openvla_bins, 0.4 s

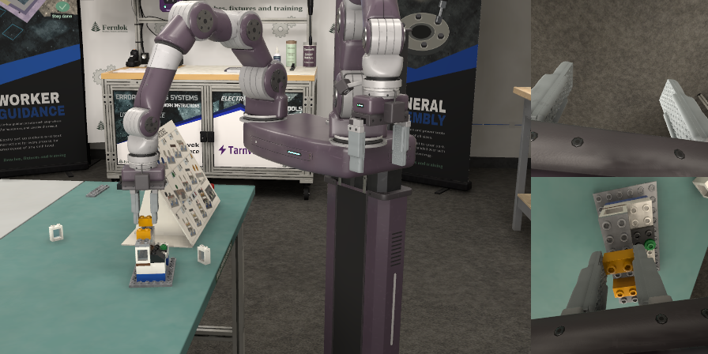R -279 94 1537, -1 97 25, 100 -1 8, 30. L 207 -28 1213, 0 97 24, 84 -13 53, 94. Base. Camera 1360, 0 -97 -25

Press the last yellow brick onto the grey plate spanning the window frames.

128 131 129 128 128 128 56 128 128 128 128 128 128 255 128 128 128
